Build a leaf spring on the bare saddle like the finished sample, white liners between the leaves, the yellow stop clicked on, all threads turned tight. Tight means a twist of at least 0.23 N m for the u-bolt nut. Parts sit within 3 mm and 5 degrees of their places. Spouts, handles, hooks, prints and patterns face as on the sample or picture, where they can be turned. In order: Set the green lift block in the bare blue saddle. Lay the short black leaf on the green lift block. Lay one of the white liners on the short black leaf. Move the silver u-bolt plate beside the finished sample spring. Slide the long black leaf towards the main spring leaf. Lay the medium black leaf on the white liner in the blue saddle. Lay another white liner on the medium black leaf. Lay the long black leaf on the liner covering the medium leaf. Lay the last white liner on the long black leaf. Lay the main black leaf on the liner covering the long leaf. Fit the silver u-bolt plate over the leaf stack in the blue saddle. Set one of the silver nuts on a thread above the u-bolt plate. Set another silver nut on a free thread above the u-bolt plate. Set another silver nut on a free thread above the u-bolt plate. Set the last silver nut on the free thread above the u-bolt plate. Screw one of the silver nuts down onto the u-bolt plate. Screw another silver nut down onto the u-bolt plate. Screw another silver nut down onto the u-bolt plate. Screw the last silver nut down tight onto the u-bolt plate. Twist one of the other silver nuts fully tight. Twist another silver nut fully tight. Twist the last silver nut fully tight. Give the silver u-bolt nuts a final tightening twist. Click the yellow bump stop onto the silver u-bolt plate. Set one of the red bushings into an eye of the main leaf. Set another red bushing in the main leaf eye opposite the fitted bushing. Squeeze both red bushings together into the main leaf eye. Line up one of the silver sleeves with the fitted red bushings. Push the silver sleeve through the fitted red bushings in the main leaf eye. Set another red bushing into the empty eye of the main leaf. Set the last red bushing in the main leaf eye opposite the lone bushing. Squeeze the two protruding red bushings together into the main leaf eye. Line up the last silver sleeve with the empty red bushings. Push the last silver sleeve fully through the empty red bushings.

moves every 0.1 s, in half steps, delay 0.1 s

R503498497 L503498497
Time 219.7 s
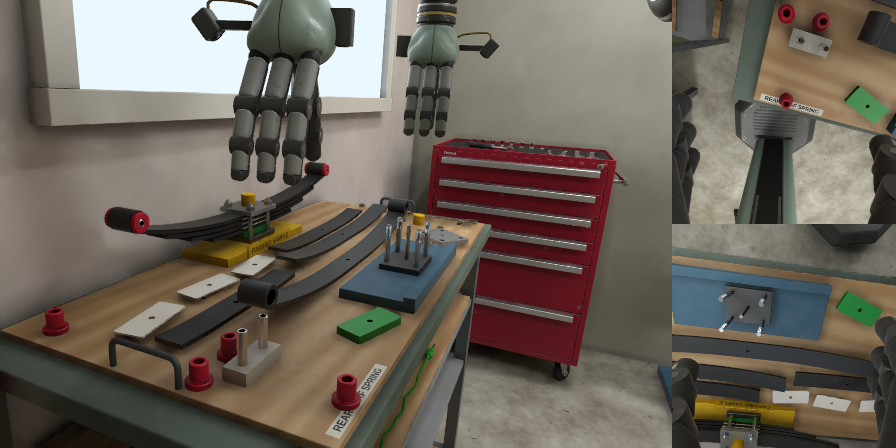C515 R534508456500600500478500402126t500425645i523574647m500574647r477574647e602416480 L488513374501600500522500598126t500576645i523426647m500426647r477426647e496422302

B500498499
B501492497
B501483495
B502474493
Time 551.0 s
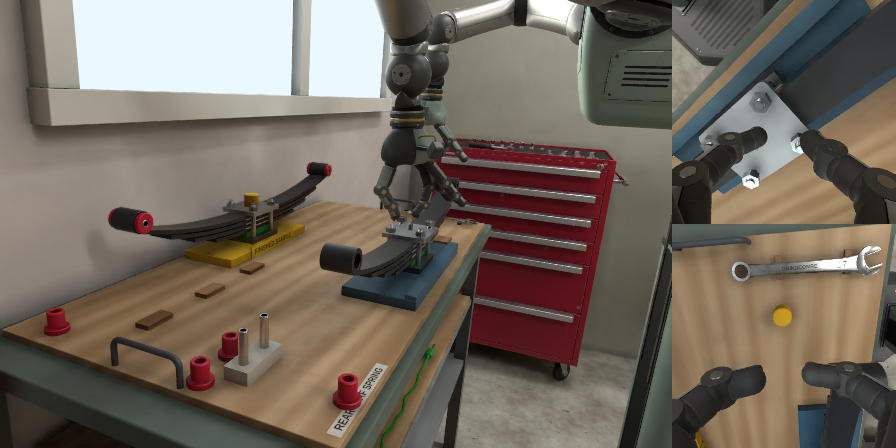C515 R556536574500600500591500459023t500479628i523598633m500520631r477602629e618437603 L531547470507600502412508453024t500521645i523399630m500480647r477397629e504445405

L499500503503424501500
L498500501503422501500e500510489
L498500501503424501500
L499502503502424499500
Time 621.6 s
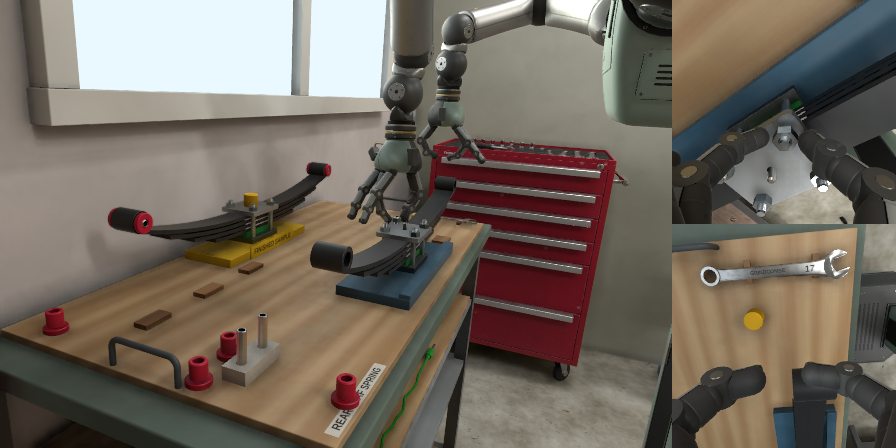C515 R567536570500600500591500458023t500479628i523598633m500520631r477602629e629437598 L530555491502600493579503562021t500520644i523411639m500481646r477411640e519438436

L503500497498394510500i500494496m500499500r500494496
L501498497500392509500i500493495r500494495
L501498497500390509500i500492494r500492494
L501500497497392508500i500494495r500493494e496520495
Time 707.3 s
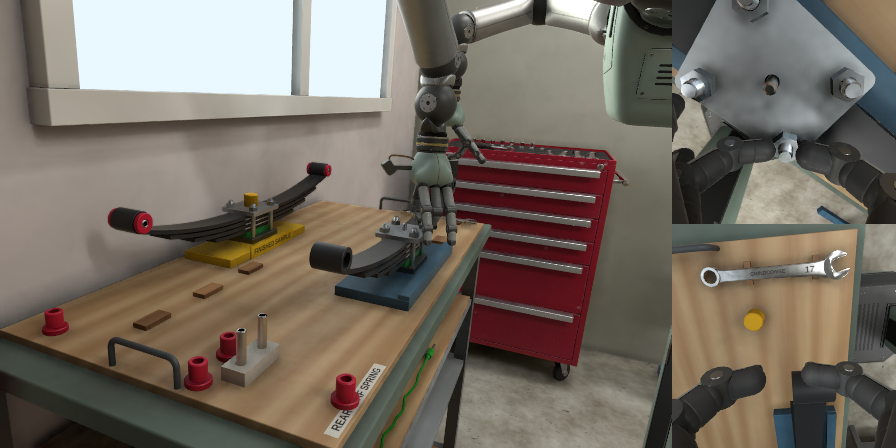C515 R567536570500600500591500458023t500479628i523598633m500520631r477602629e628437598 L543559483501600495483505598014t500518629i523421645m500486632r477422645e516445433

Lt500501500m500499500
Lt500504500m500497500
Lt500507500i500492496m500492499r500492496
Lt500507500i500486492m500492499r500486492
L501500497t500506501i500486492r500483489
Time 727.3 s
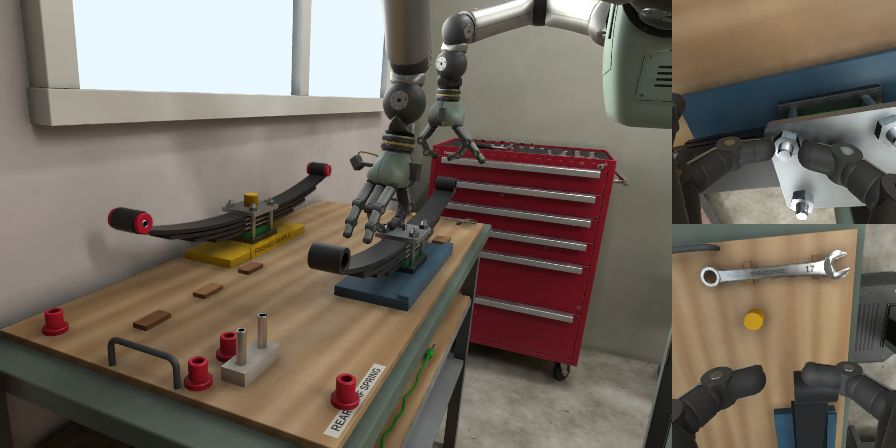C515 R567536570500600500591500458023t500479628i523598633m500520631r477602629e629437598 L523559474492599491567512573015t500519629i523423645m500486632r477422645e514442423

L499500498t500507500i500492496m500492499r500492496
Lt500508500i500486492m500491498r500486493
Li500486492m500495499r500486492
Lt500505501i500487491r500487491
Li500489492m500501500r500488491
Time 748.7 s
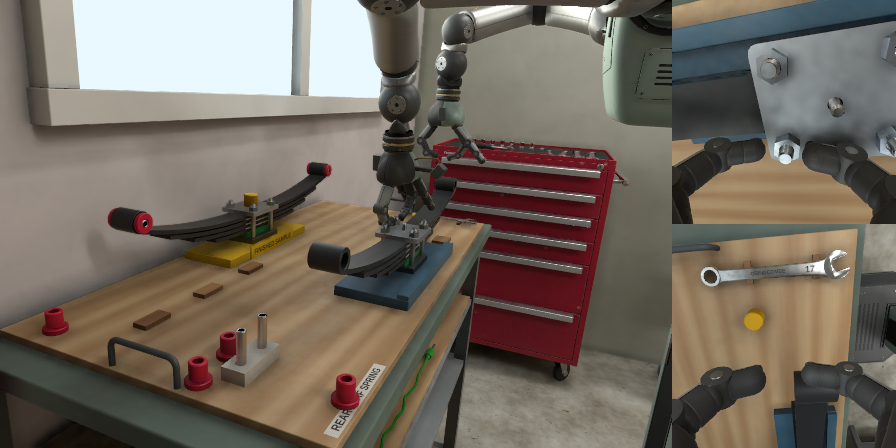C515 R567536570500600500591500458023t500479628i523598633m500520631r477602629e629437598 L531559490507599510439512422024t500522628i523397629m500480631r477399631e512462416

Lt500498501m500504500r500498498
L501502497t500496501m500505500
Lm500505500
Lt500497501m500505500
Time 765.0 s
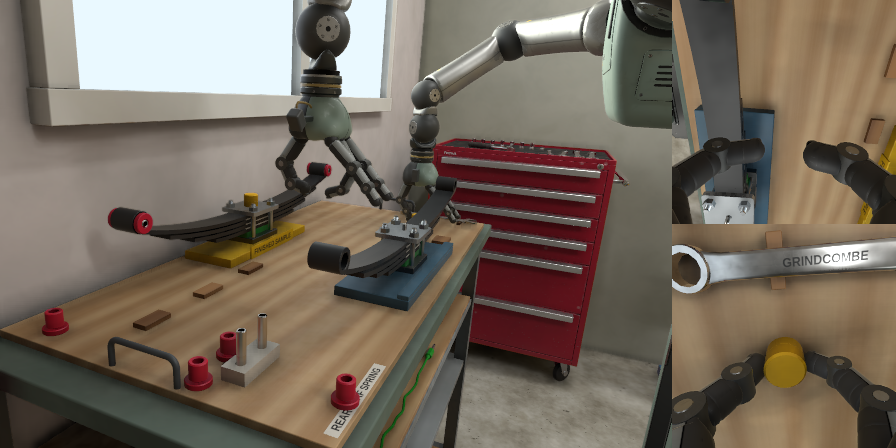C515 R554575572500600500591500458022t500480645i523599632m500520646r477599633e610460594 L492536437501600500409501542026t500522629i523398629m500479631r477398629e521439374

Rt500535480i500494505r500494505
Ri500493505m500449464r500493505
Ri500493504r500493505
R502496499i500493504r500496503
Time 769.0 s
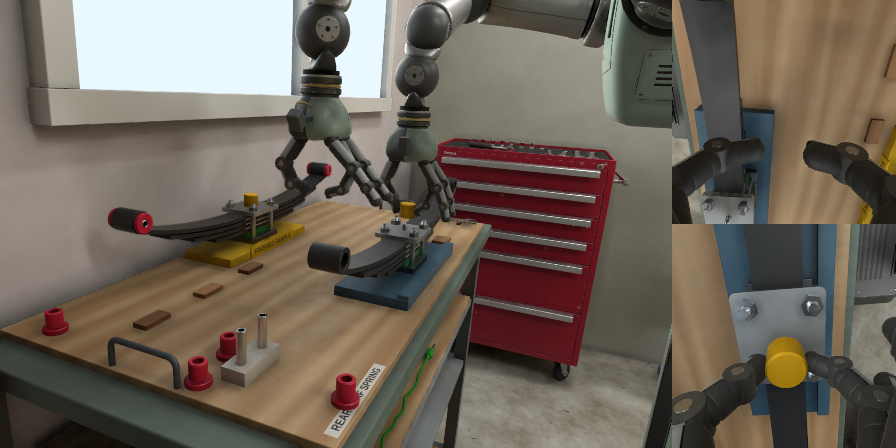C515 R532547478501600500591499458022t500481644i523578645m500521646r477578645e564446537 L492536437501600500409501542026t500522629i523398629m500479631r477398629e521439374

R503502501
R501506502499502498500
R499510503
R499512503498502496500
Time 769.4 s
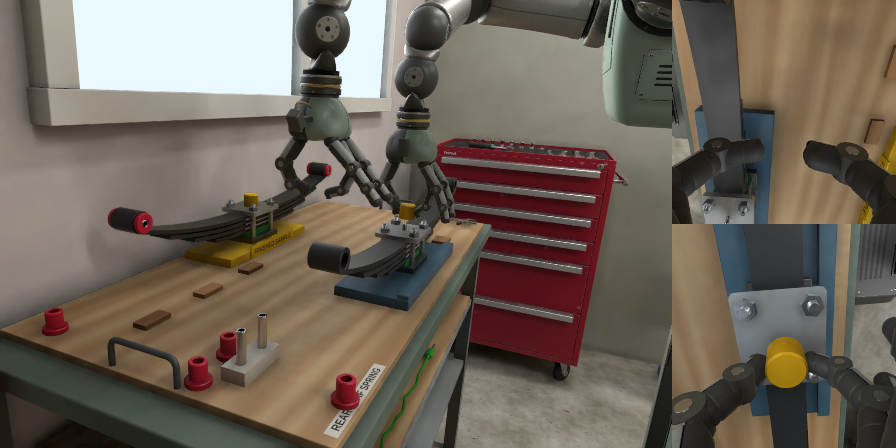C515 R532548478502600500590498457022t500481644i523578645m500521646r477578645e564448537 L492536437501600500409501541026t500522629i523398629m500479631r477398629e521439374

R501512502
R501512502
R501510502
R503508501
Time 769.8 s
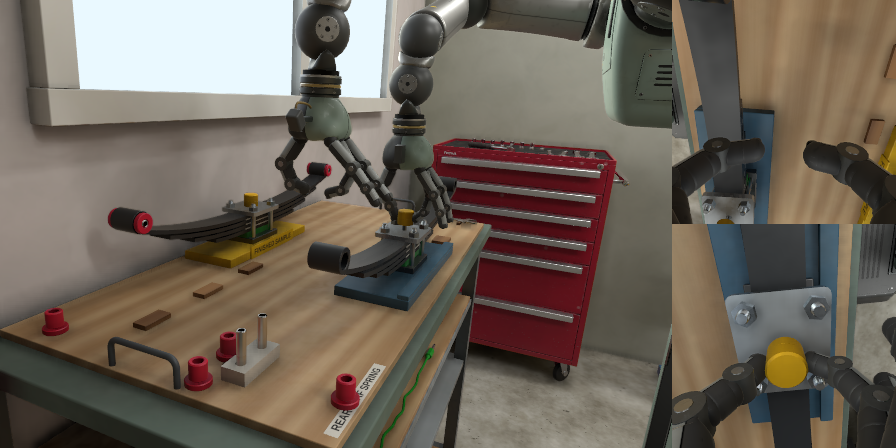C515 R531551478503600499590497457022t500481644i523578645m500521646r477578645e564450536 L492536437501600500409501542026t500522629i523398629m500479631r477398629e521439374

hold
R503502501 L503498501
hold
hold
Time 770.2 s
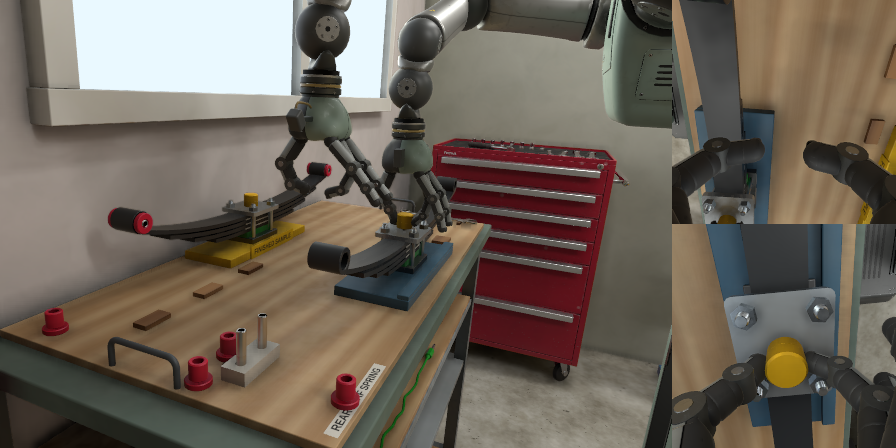C515 R531553478503600499590497457022t500481644i523578645m500521646r477578645e564450536 L492536437501600500409500541026t500522629i523398629m500479631r477398629e521439374

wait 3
R503498503
hold
hold
R503502503
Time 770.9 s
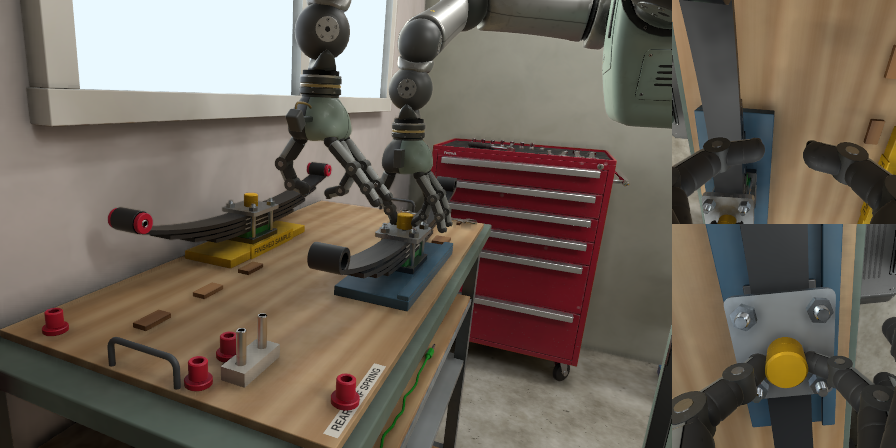C515 R531553478503600499590497457022t500481644i523578645m500521646r477578645e564450537 L492536437501600500409501541026t500522629i523398629m500479631r477398629e521439374

R503506503
R503508503
R503512503
R503518503
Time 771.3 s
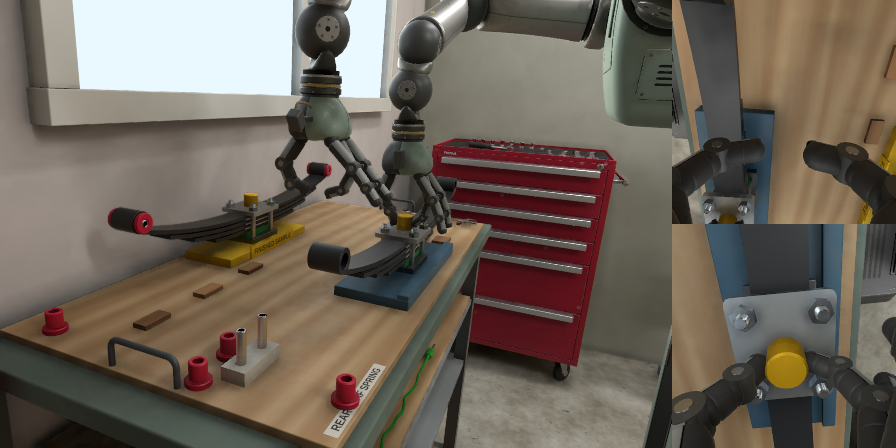C515 R531553478503600499590497457022t500481644i523578645m500521646r477578645e564451537 L492536437501600500409500541026t500522629i523398629m500479631r477398629e521439374

R503524503
R505526502t500534480m500449465
R505528502
hold
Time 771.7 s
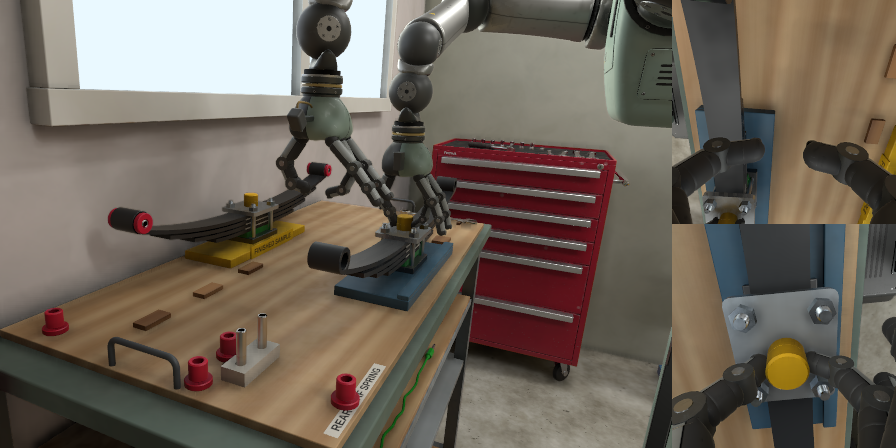C515 R531554478503600499590497457022t500482643i523578645m500521645r477578645e564451536 L492536437501600500409500542026t500522629i523398629m500479631r477398629e521439375

hold
hold
R507520501
R507512501t500532483
R507504501
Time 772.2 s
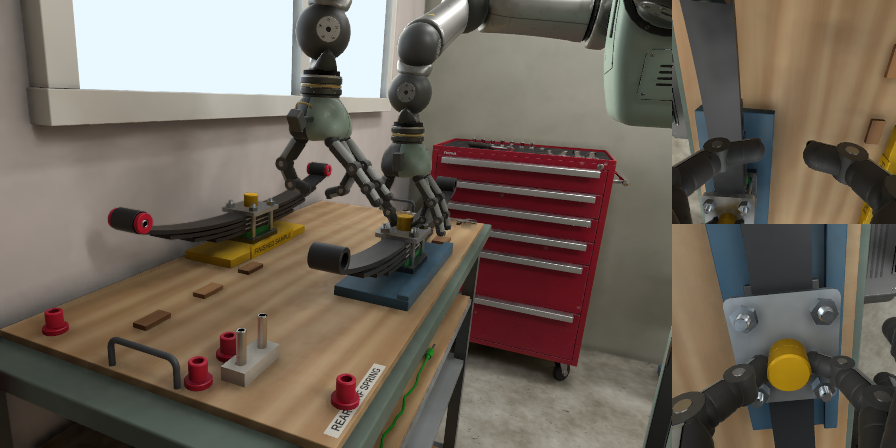C515 R531554478503600499590497457021t500483642i523578645m500522646r477578645e564451536 L492536437501600500409500542026t500522629i523398629m500479631r477398629e521439375

R507496501
R505492502
R505492502
R505492502t500534480m500449465
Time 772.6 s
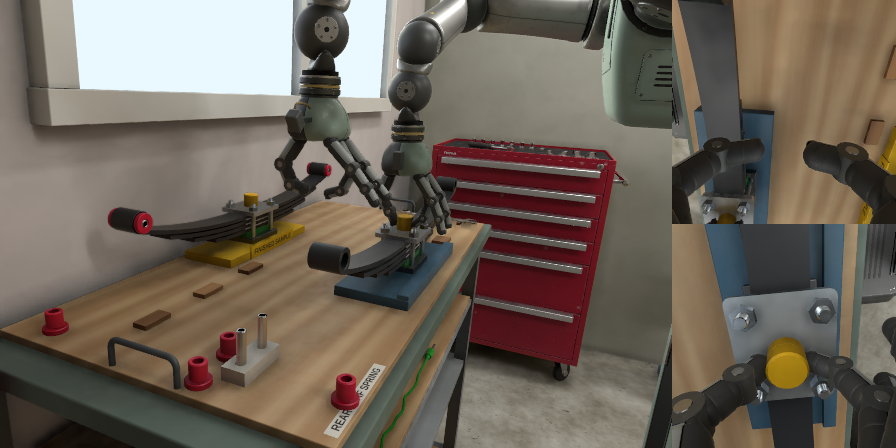C515 R531553478503600499590497457022t500481643i523578645m500521646r477578645e564451536 L492536437501600500409501541026t500522629i523398629m500479631r477398629e521439374

hold
R503492503
hold
Rt500527487m500459477
Rt500510497m500484495
Rt500499500m500499500
Rm500500499
Rt500500499m500500499
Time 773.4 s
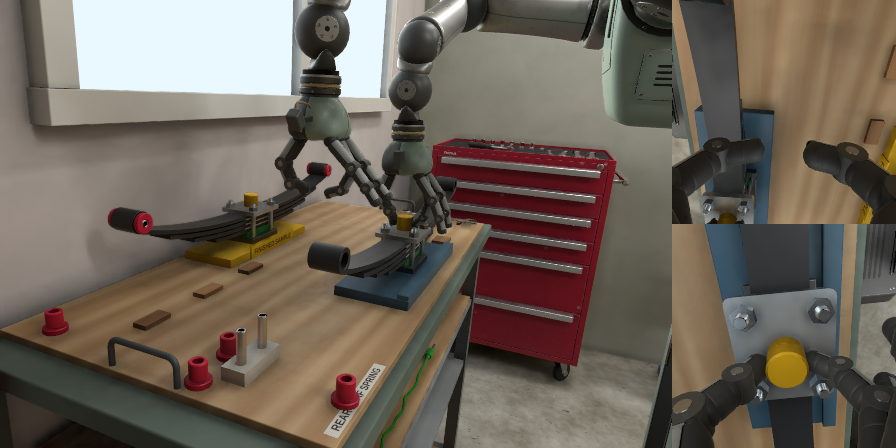C515 R531553478503600499590497457026t500479644i523578645m500523647r477578645e564451537 L492536437501600500409501541026t500522629i523398629m500479631r477398629e521439374

Rt500500499m500500499
Rt500498500m500502500
Rt500493500i500508496m500505500r500508496
Rt500491501i500516491m500506500r500514492
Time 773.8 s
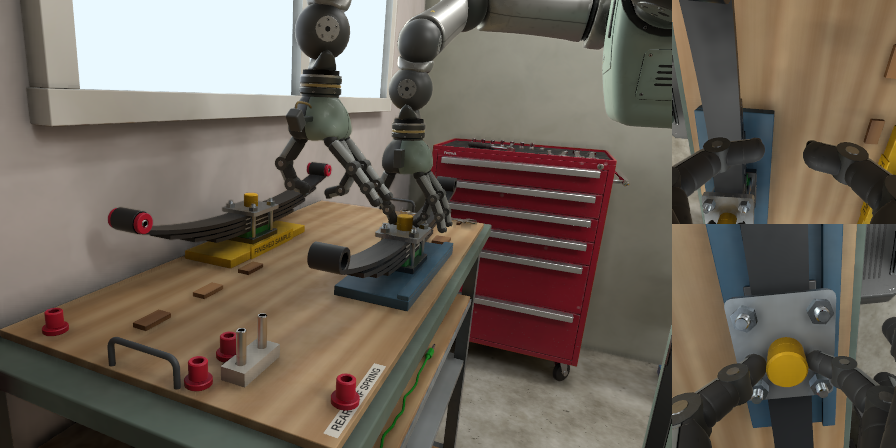C515 R531553479503600499590497457030t500477644i523578645m500525646r477578645e564450537 L492536437501600500409501542026t500522629i523398629m500479631r477398629e521439374

Rt500493501i500517491m500504500r500517490
Ri500513492m500501500r500513491
Ri500510492r500511491
Ri500505496r500508494
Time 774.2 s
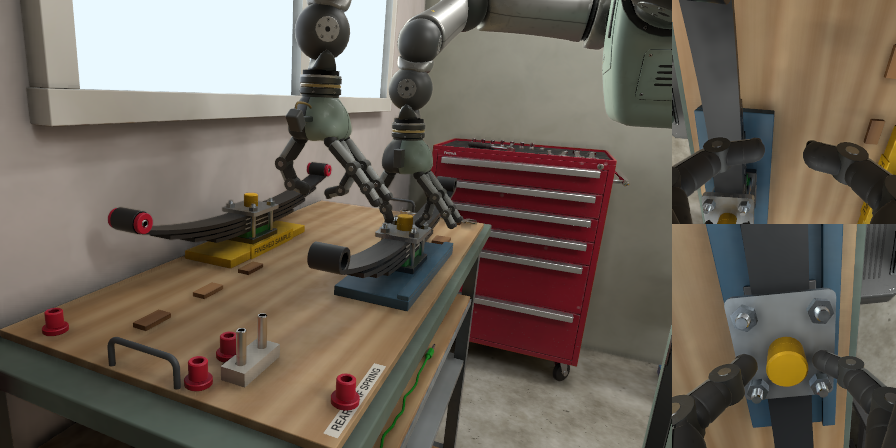C515 R531553479503600499590497457041t500470645i523596635m500529647r477596634e564450537 L492536437501600500409501542026t500522629i523398629m500479631r477398629e521439374

Ri500503498
Ri500503497r500503498
Ri500504496
hold
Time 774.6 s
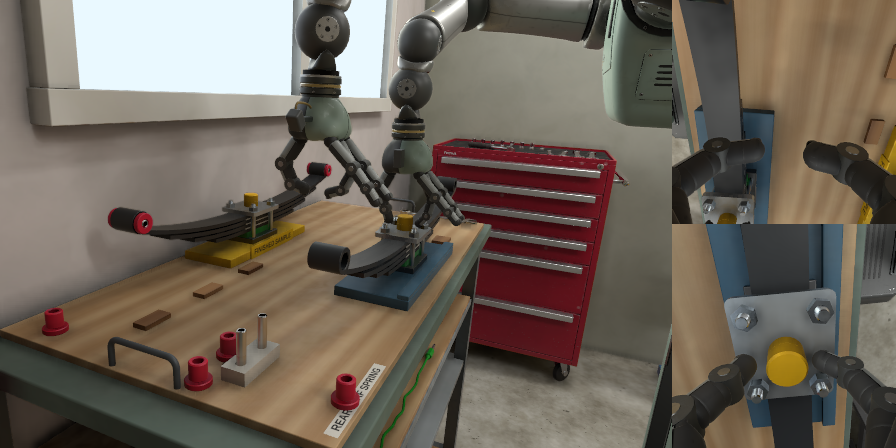C515 R531553479503600499590497457041t500470645i523599632m500529647r477602629e564450537 L492536437501600500409501542026t500522629i523398629m500479631r477398629e521439374

R504494500
R504478500
R503460501
R503454503
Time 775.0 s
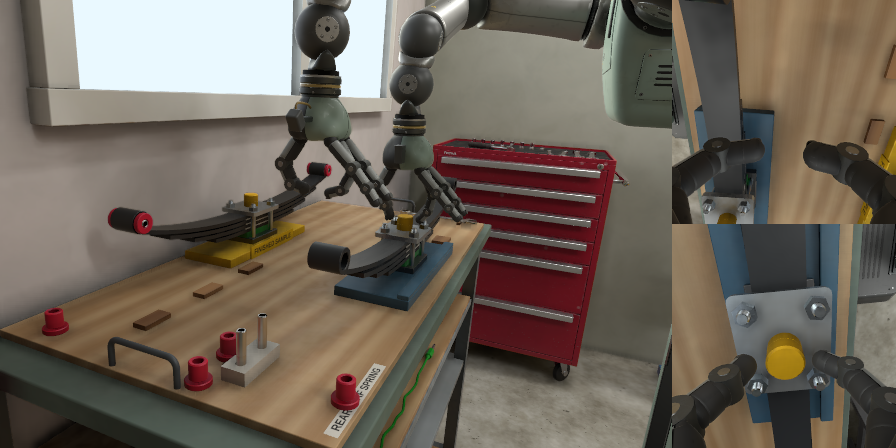C515 R532548478503600499590497457041t500470645i523602629m500529647r477602629e564448537 L492536437501600500409501542026t500522629i523398629m500479631r477398629e521439374

R503458501
R503474501
hold
hold
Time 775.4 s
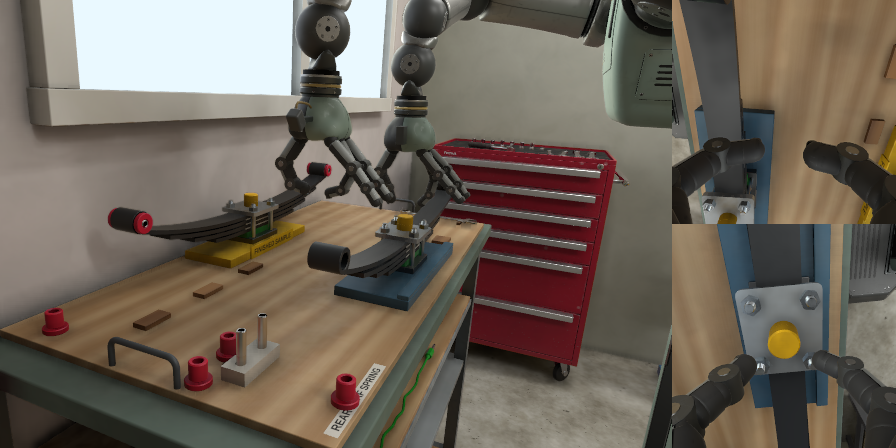C515 R532543478503600499590497457041t500470645i523602629m500529647r477602629e565445538 L492536437501600500409500542026t500522629i523398629m500479631r477398629e521439374

hold
hold
Lt500506506m500494506
Lt500521515m500478515
Lt500541517m500459516
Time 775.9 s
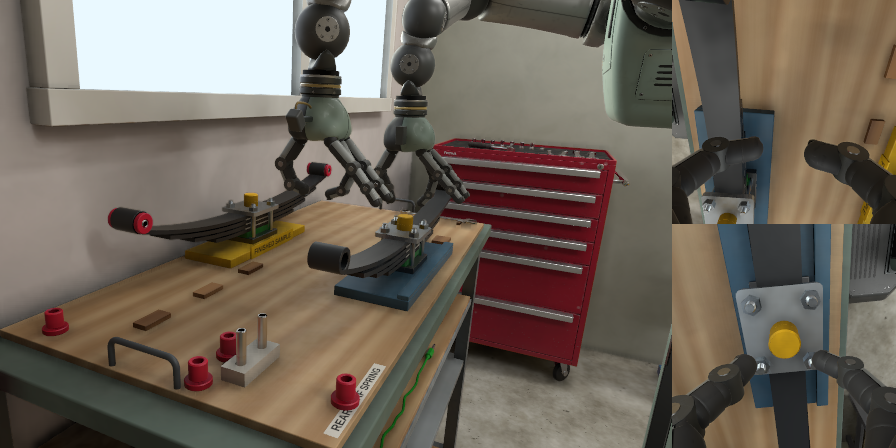C515 R531543478503600499590497457041t500470645i523602629m500529647r477602629e565445538 L492536437501600500409501542039t500528635i523398629m500472638r477398629e521439374

Lt500543511m500455509
Lt500532503
Lt500520498m500485498
Lm500495499
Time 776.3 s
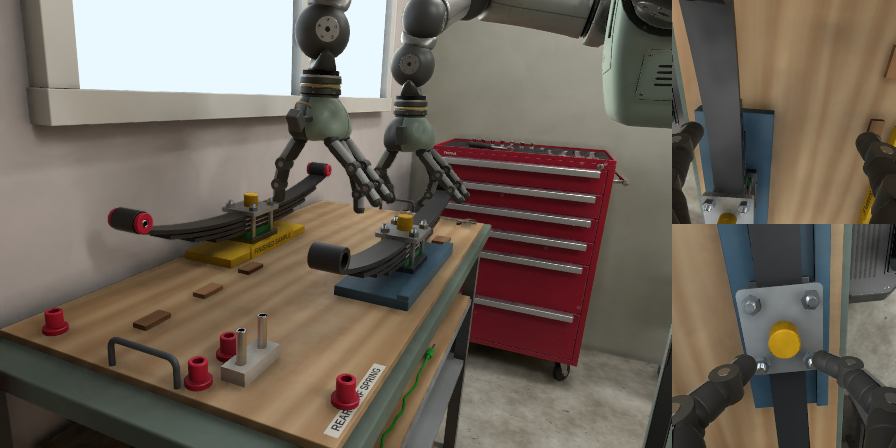C515 R531543478503600499590497457041t500470645i523602629m500529647r477602629e565445538 L492536437501600500409501542125t500571646i523398629m500428647r477398629e521439374

hold
R504498505 L504498498t500500499m500501500
R507496519e504492509 L506502489t500495500m500506500
R510496537 L509508476t500492500m500509500
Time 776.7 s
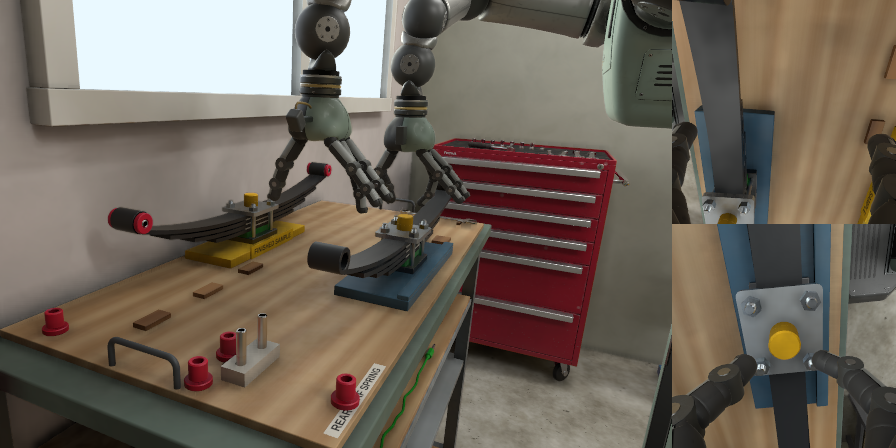C515 R532543480503600499590497457041t500470645i523602629m500529647r477602629e565444539 L492536436501600500409501541126t500573645i523398629m500429647r477398629e521440373

R517494556 L512514459t500490500m500510500
R522492576 L513520448t500490499m500510499
R525492588 L515524438t500492499m500510499e523514454
R526492596501500502500 L517526431t500493499m500510499
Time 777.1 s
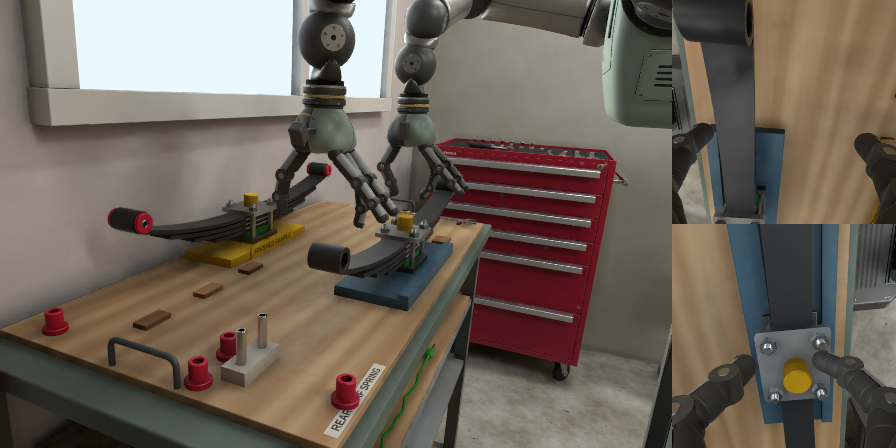C515 R535541495503600499590497457041t500470645i523602629m500529647r477602629e571442553 L494541425501600500409500541102t500562645i523398629m500442647r477398629e526443364

R527492598 L517526428t500494500m500511500
R527492598 L517528428t500493500m500511500
R526492596e552484566 L517526428t500493500m500512500
R526492598 L517526428t500492500m500512500
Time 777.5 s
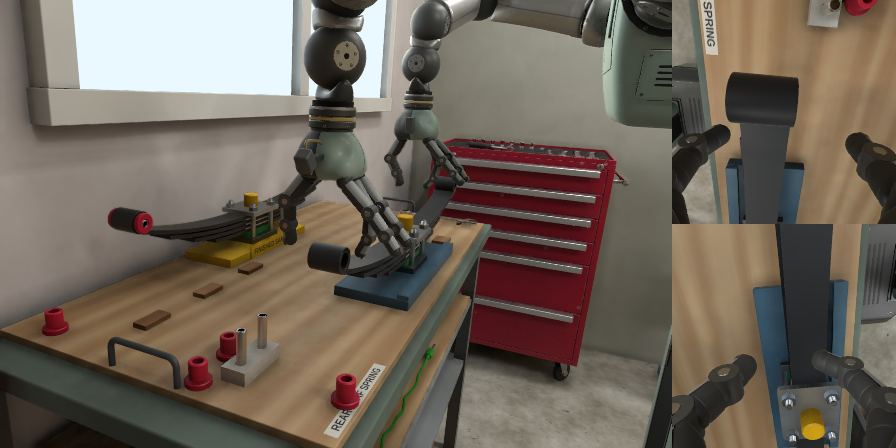C515 R541540517502600499590498457041t500470645i523602629m500529647r477602629e582439570 L497547409500600501409500542082t500555645i523398629m500455646r477398629e534448351

R526492596 L517526431t500491500m500512500
R526492596500498500500 L517528431t500491500m500512501
R526492596 L517526431t500491500m500512500
R525492597501500502500 L517526428t500491500m500506500
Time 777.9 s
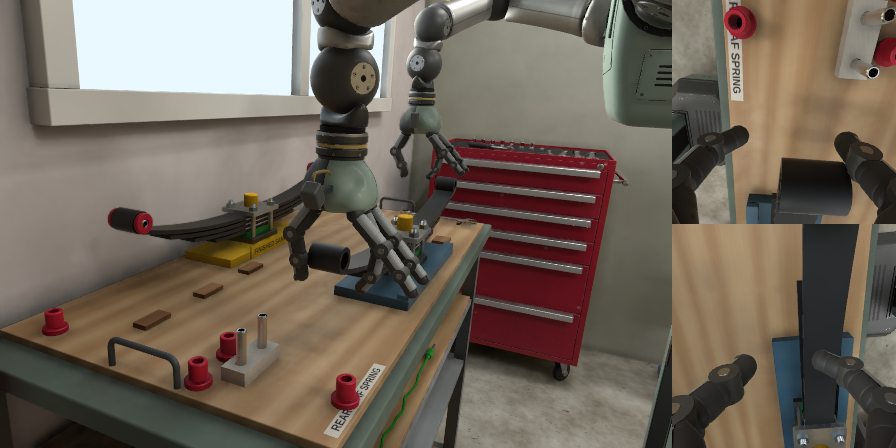C515 R546538538502600499591498458041t500470645i523602629m500529647r477602629e596438583 L500553393500600501409500541059t500546645i523398629m500469647r477398629e544454341

R526492598 L517526428t500491500m500505500
R527492596e561496536 L517524433t500490500m500504500
R527492598e557492529 L514522439t500489500
R526492594 L512518450t500488500
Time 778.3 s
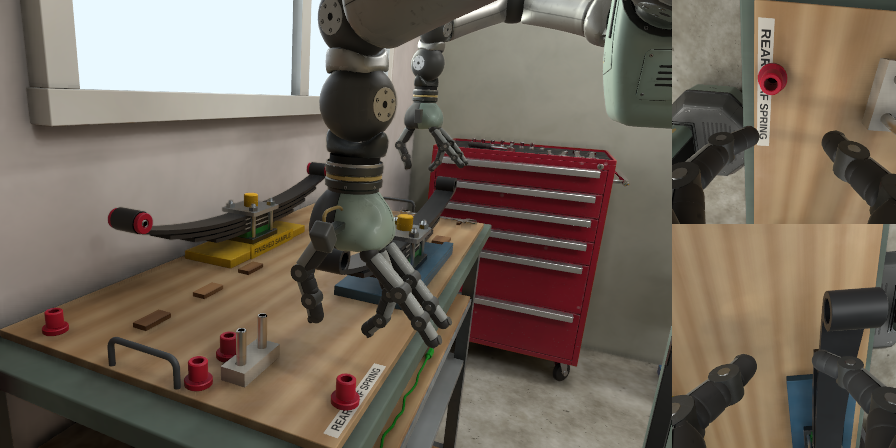C515 R551537559501600499591499458041t500470645i523602629m500529647r477602629e611437592 L503559378500600501409500541043t500535645i523398629m500475647r477398629e554460334

R521492585 L508512465t500496499i500500501m500508498
R520494568 L505506482t500486496i500504504m500523492r500503502
R514496549503500501500 L503502492t500497500i500501500m500499501r500500499
R509498529 Lt500498500m500492502r500499499
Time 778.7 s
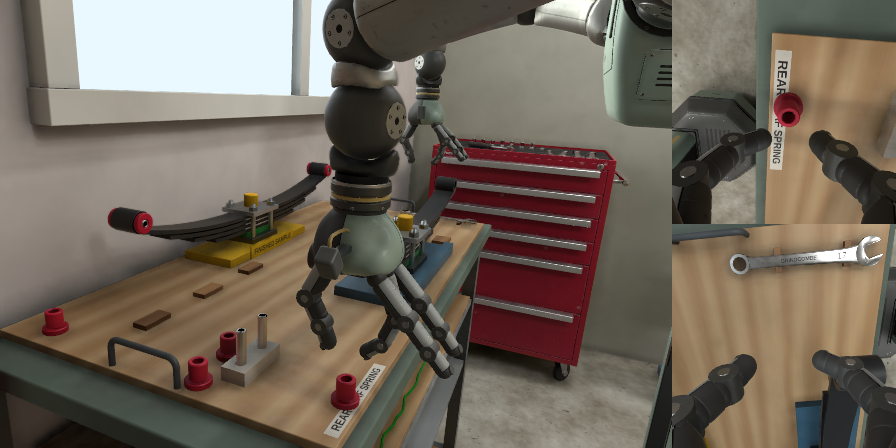C515 R555536574500600500591499458041t500470645i523602629m500529647r477602629e620438596 L504562373500600500409500541019t500525644i523400631m500488643r477400631e558462332

R506498513 Li500497497
R503498503500500500500 Lt500501501i500498498
hold
hold
hold
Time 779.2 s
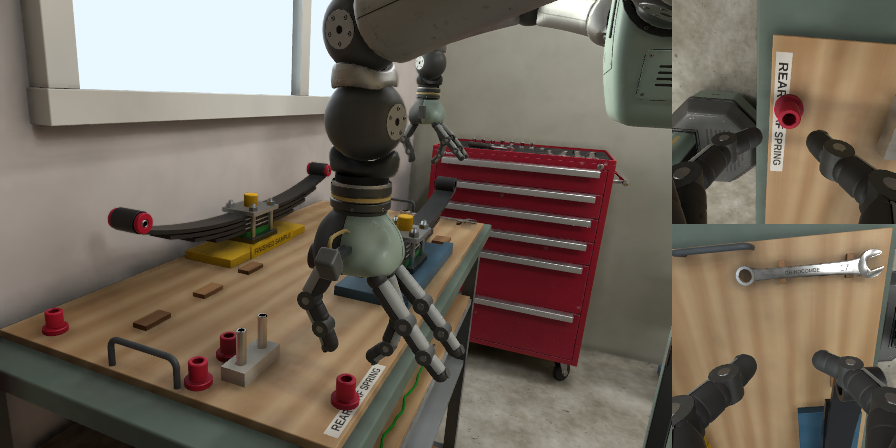C515 R555535576500600500591500458041t500470645i523602629m500529647r477602629e621438596 L504562373500600500409500541033t500527645i523402634m500476646r477397629e558462332

R503500501 Li500497498
hold
L503496501i500496496
Li500496497
L503498501
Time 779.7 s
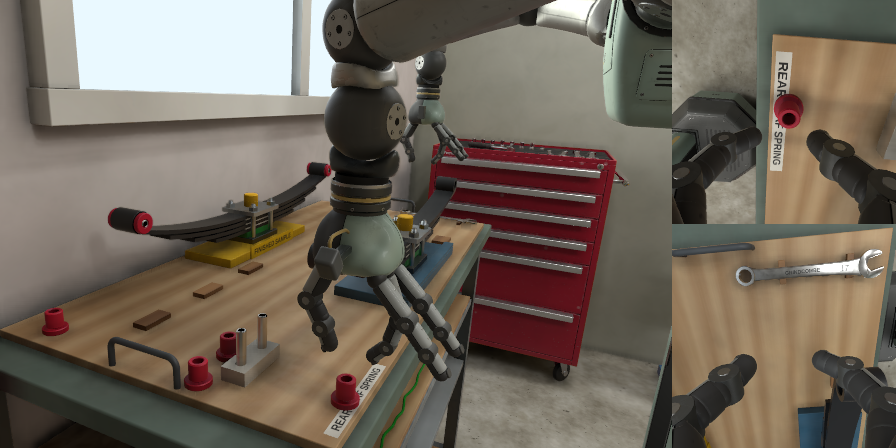C515 R555536576500600500591500458041t500470645i523602629m500529647r477602629e621438596 L504561373500600500409500541034t500527645i523400631m500476646r477397629e558462332

hold
L503500501
L501514502
L498528505500502500500
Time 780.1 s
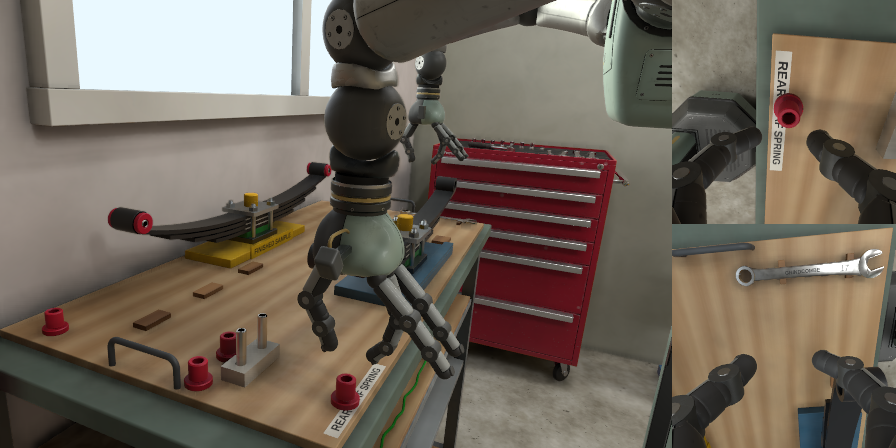C515 R555536576500600500591500458041t500470645i523602629m500529647r477602629e621438596 L504563373500600500409500541034t500527645i523398629m500476646r477397629e557461332

R502500499 L498534505
L499532503
L503526501498500501500
L503520501
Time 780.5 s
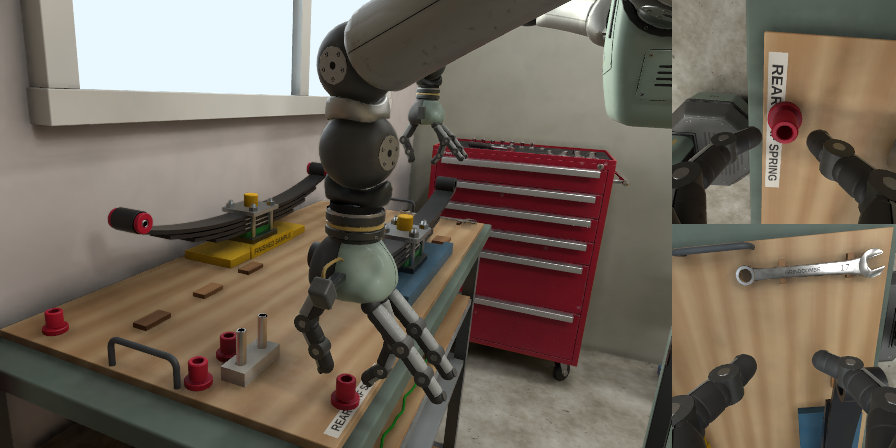C515 R555536576501600500591500458041t500470645i523602629m500529647r477602629e621438596 L503570374500600500409500542034t500527645i523398629m500476646r477397629e553461335

L503514501e493504508
L503508501e495506504
Le497502503
R503498501
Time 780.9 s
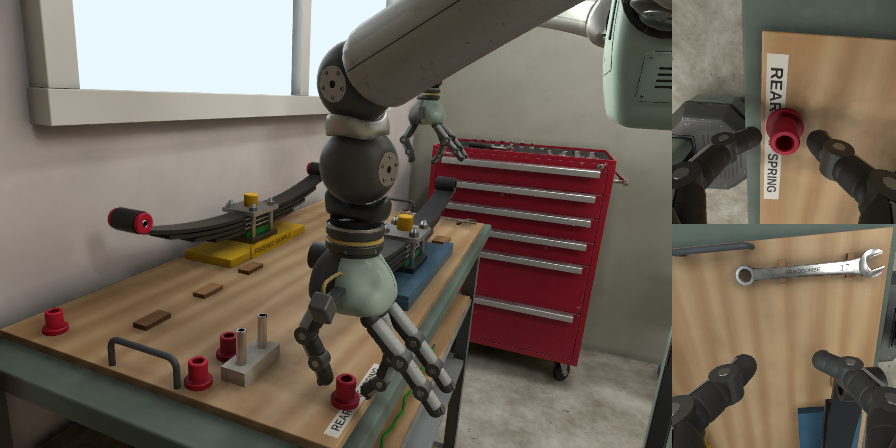C515 R555536576500600500591500458041t500470645i523602629m500529647r477602629e621438596 L503573374500600500409500542034t500527645i523398629m500476646r477397629e552461335

hold
Lt500498500m500501500
Lt500494500m500504500
hold
Lt500495500m500504500
L502498499t500494500m500504500
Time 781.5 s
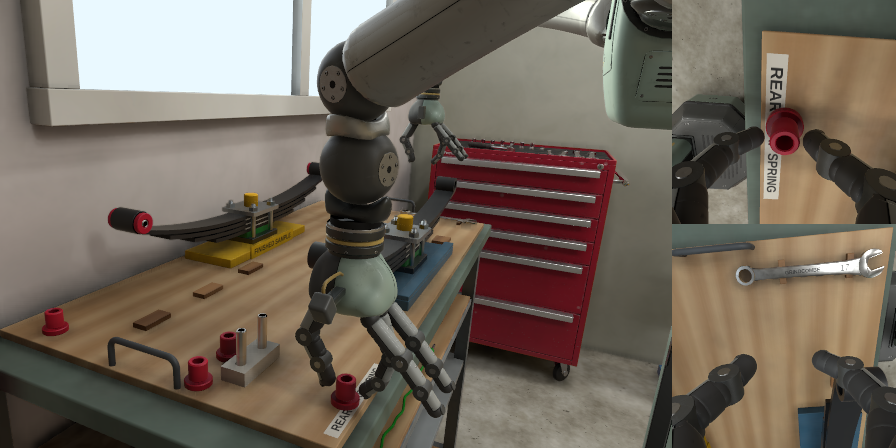C515 R555536576500600500591500458041t500470645i523602629m500529647r477602629e621438596 L503573374500600500409500542026t500522645i523398629m500479646r477397629e552461335

Lt500495500m500504500
Lt500495500m500504500
Lt500499500m500501500
Lt500494498i500502502m500509497r500502502
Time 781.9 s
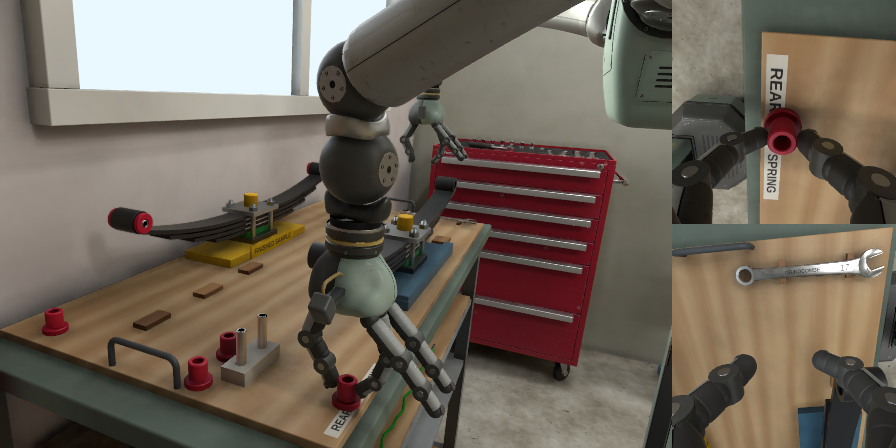C515 R555536576500600500591500458041t500470645i523602629m500529647r477602629e621438596 L503573374500600500409500542019t500518645i523398629m500481647r477397629e552461335

Lt500488495i500506505m500518493r500506505
Lt500484493m500524489
Li500506505r500506505
L503498501t500484494i500506505m500523490r500506505
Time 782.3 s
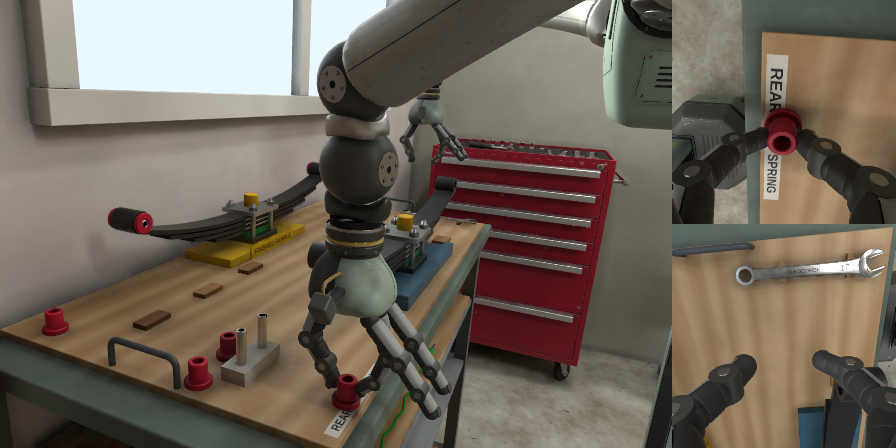C515 R555536576500600500591500458041t500470645i523602629m500529647r477602629e621438596 L503573374500600500409500542015t500516645i523403634m500483646r477402633e552461335

Li500506505r500506505
Li500507505r500507505
hold
hold
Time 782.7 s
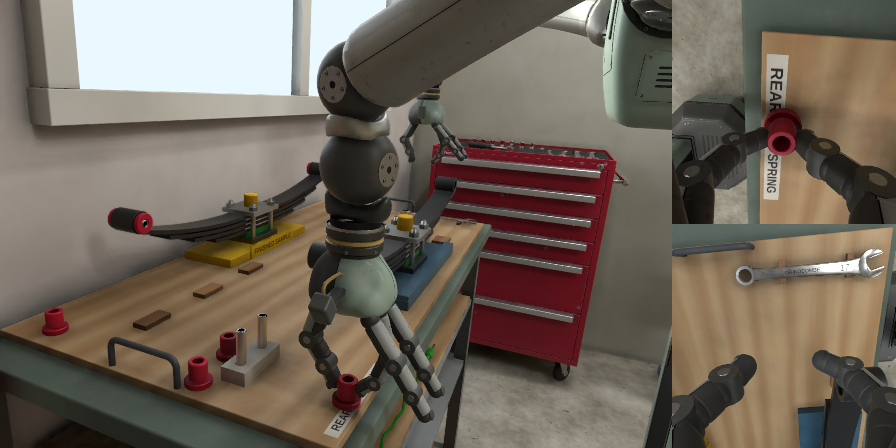C515 R555536576500600500591500458041t500470645i523602629m500529647r477602629e621438596 L503573374500600500409500542015t500516645i523410639m500483646r477409639e552461335

Li500502501r500502501
Li500502501r500502501e499504503
Li500502501r500503501
Li500503502r500504502
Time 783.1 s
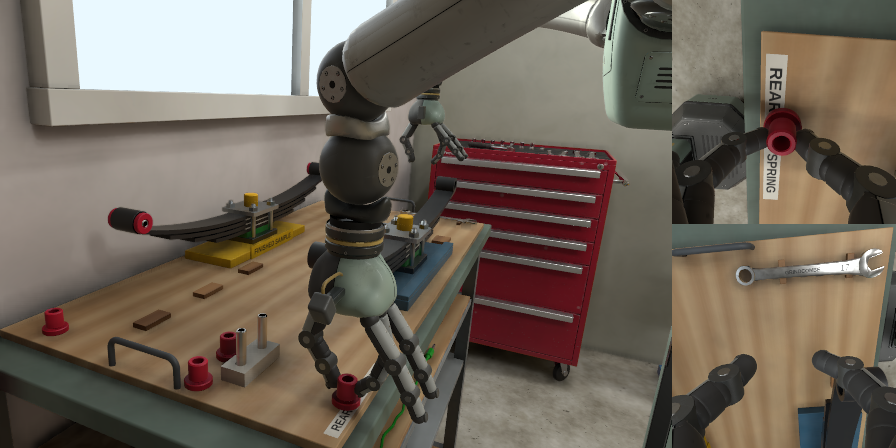C515 R555536576500600500591500458041t500470645i523602629m500529647r477602629e621439596 L503573374500600500409500542015t500516645i523413641m500483646r477413641e552462335

Re496500500 Li500504502r500504502e500508500
Lr500505503
hold
Li500502501
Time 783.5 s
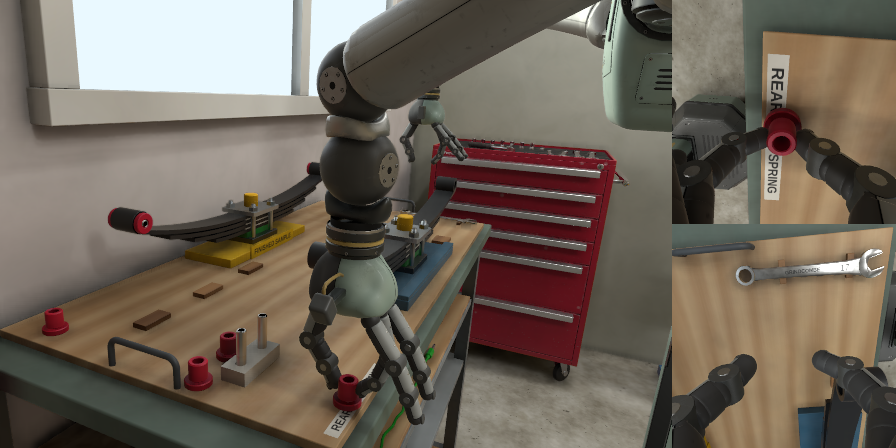C515 R555536576500600500591500458041t500470645i523602629m500529647r477602629e621438596 L503573374500600500409500542015t500516645i523417643m500483646r477419644e553463335

Le495500504
Le495500504
Le497502503
Le497502503
